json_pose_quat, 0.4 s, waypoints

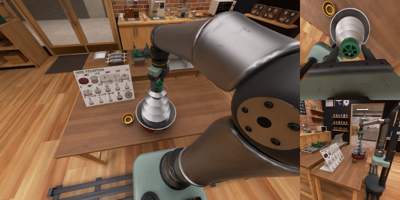R 391 35 354, 0 0 -100, 71 -71 0, 72. Base. Camera 8 138 710, 63 -10 -77, -16 -99 0
{"arm": {"position": [0.391, 0.035, 0.354], "rotation": [0.001, 0.924, 0.383, 0.000], "gripper": 0.072}, "base": [0.000, 0.000, 0.000]}

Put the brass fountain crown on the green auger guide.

{"arm": {"position": [0.391, 0.036, 0.380]}}
